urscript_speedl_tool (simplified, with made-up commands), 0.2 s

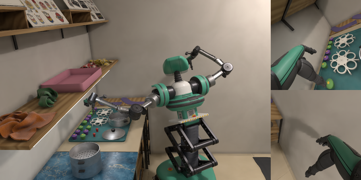R 501 541 2257, 0 100 1, -41 -1 91, 96, tips 15 -12 123, 21 106 124, 4 106 125, -13 107 122, -28 104 102. L -417 689 1713, -17 93 32, 41 36 -84, 96, tips 15 12 123, 23 -102 126, 6 -106 125, -10 -40 66, -22 -39 60. Base. Camera 885, -2 31 95, 100 8 0

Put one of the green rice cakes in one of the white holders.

right: speedl(in_tool([0.000, 0.000, 0.000, 0.00, 0.00, 0.00]), a=5)
right: rq_move(0)
right: set_thumb([0.000, 0.000, 0.000])
right: set_index([0.000, 0.000, 0.000])
right: set_middle([0.000, 0.000, 0.000])
right: set_ring([0.000, 0.000, 0.000])
right: set_little([0.000, 0.000, 0.000])
left: speedl(in_tool([-0.012, 0.014, 0.036, -0.13, -0.04, -0.08]), a=5)
left: rq_move(0)
left: set_thumb([0.000, -0.009, 0.006])
left: set_index([-0.002, 0.016, 0.009])
left: set_middle([-0.001, 0.010, -0.003])
left: set_ring([0.000, 0.000, 0.000])
left: set_little([0.000, 0.000, 0.000])
set_base([0.000, 0.000, 0.00])
